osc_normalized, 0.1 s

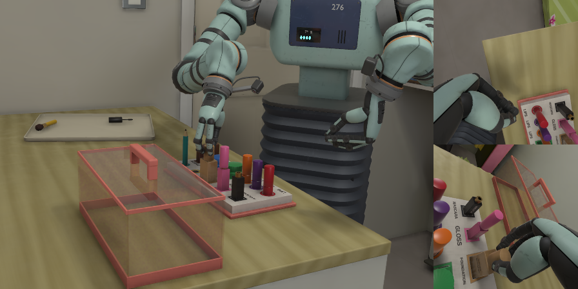R 579 -134 893, -2 -3 -100, 100 -3 -2, 12, tips 12 27 103, 19 52 105, 1 51 103. L 619 117 957, -9 -88 -47, -5 -47 88, 0, tips 10 -34 103, 18 -38 104, 3 -42 105. Base. Camera 1553 234 1195, -91 -33 -27, -35 94 4

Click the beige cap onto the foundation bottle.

[-0.001, 0.000, 0.049, 0.000, 0.000, 0.000, 0.99, -0.003, -0.040, 0.030, 0.002, 0.018, 0.011, 0.003, 0.026, 0.013, 0.000, 0.000, 0.000, 0.000, 0.000, 0.000, 1.00, 0.000, 0.000, 0.000, 0.000, 0.000, 0.000, 0.000, 0.000, 0.000, 0.000, 0.000, 0.000]
